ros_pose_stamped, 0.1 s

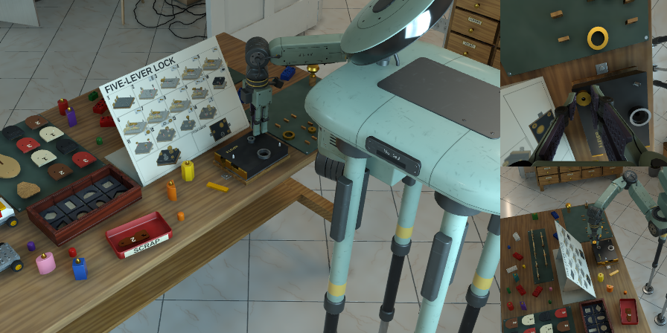R 612 -87 868, 0 0 -100, -97 24 0, 23. Base. Camera -488 1015 1960, 56 -54 -63, -70 -71 0
pose: {position: {x: 0.6122, y: -0.0869, z: 0.8683}, orientation: {x: 0.617, y: -0.787, z: 0.001, w: 0.001}}
gripper: {position: 0.0228}
base: {forward: 0.0000, left: 0.0000, turn_left: 0.000}

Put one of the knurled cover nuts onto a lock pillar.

pose: {position: {x: 0.6120, y: -0.0871, z: 0.8685}, orientation: {x: 0.608, y: -0.794, z: 0.001, w: 0.001}}
gripper: {position: 0.0139}
base: {forward: 0.0000, left: -0.0001, turn_left: 0.000}
